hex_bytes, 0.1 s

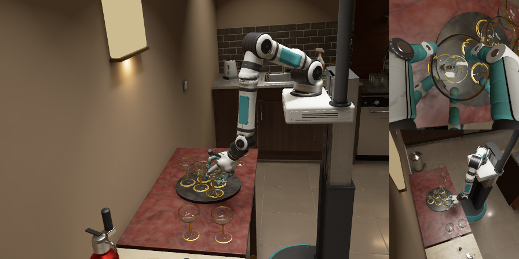R 35 793 1505, -54 77 34, 72 21 66, 80, tips 0 -52 147, 37 -12 146, 30 43 147, -23 32 145, -37 -12 145. Camera 954, -3 35 94, 100 8 0

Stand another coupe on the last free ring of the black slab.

8368698097848368A492480080080080F7FE80280680D7FC800800800800800800
